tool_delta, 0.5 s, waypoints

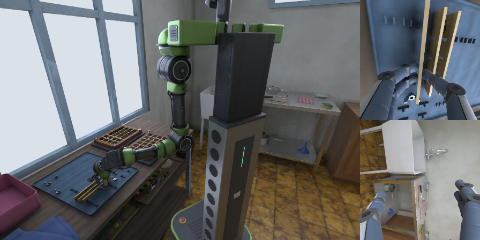R 510 415 1558, 29 28 92, 8 -96 26, 126, tips 0 -75 146, 12 74 147, -12 74 147. L -407 678 724, -25 96 12, -87 -28 42, 1, tips 0 10 145, 12 -8 146, -12 -8 147. Base. Camera 721, 0 40 92, 100 1 0

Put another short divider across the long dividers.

R500500500i500500500m500500500 L430561441502493528499t500490496i500508497m500509496 B500500500
